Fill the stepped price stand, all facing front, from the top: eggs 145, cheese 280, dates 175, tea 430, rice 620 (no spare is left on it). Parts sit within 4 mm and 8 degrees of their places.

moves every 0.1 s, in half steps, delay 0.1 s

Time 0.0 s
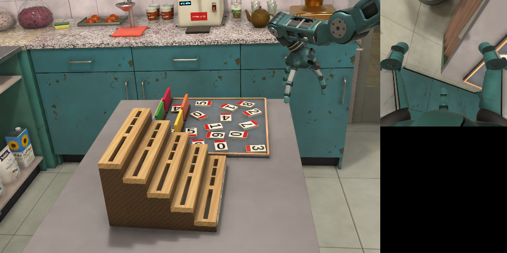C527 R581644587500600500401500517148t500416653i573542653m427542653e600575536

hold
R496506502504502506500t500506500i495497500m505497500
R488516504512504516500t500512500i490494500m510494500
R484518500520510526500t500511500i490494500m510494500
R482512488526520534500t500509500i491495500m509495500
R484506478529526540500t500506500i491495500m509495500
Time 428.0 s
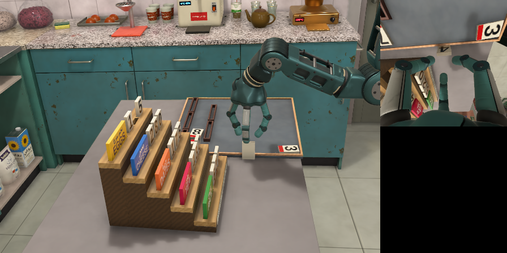C527 R527636502495599490569496427041t500470652i525514652m475514652e604600491

R500492500448574513500t500503501m503498501
R502496500448576509500t500501500m501499500
R500496500450578507500t500504498i495497498m505497498
R500496498450578507500t500501500i499499500m501499500
R500496496450578505500t500503499i496498499m504498499
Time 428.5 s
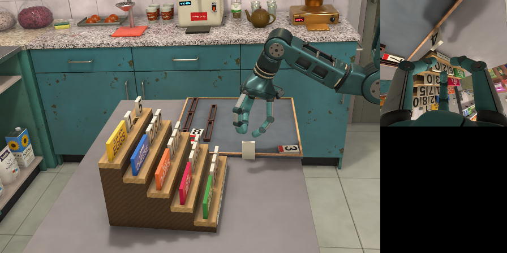C527 R526633501461582458503455411028t500477651i519511651m481511651e609600492

R500494496452578503500
R500494498452578501500t500499500i500500501m500500501
R500498498450578499500t500499501i503502501m497502501
R500500498450578495500
R500502502452580491500
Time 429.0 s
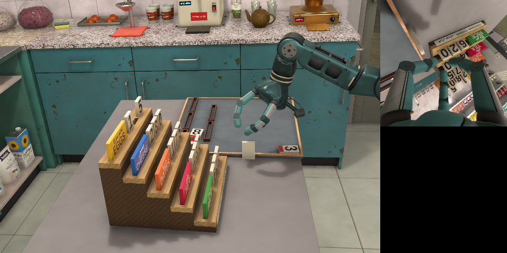C527 R525631501431563464456424452027t500477652i518511652m482511652e616600489

R500504504452578487500
R502506506452578483500
R502506508454578477500
R502506508454576473500
R500504510454576473500
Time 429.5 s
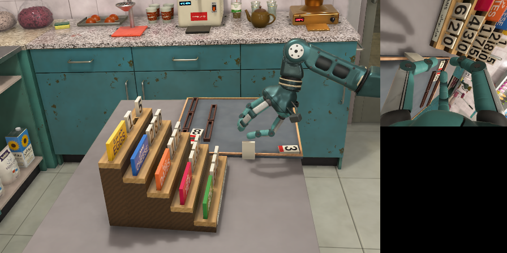C527 R526633502423563493438428531030t500477652i520512652m480512652e618600488

R502504512456576469500
R502504510456576467500
R502502510456576465500
R502502512456574465500
R504508512458572463500
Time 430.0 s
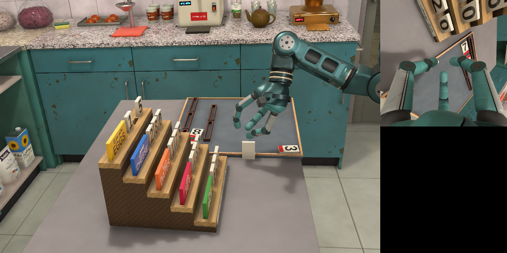C527 R527634505447584510469469590030t500477652i520512652m480512652e610600492

R504516508462566464500
R502528506474546474500
R502534502486524486500
R504522500494510494500
hold
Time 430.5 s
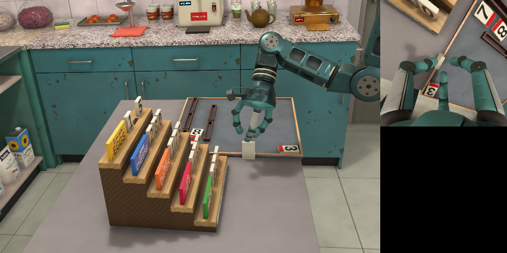C527 R528640507476597504513500599030t500477652i520512652m480512652e602600495

R502502500
hold
hold
R500506500
R500512500t500502500i498499500m502499500
